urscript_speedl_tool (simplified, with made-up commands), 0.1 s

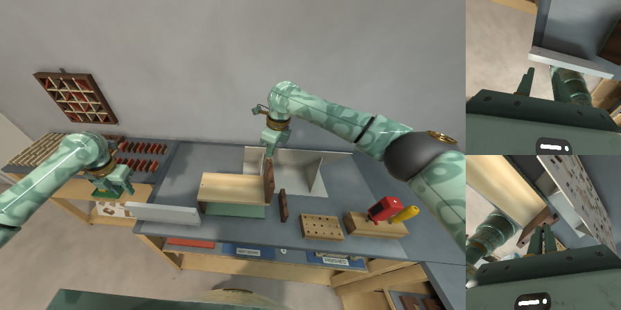R 132 418 419, -1 100 1, 57 0 82, 6. L -373 498 312, 0 100 1, 100 0 -8, 36. Base. Head 5 46. Camera 734, 0 72 70, 100 0 0

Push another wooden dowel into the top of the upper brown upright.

right: speedl(in_tool([-0.016, 0.005, 0.034, 0.00, 0.00, 0.00]), a=5)
right: rq_move(254)
left: speedl(in_tool([0.000, 0.000, 0.000, 0.00, 0.00, 0.00]), a=5)
left: rq_move(172)
set_base([0.000, 0.000, 0.00])
set_head([0.00, 0.00])
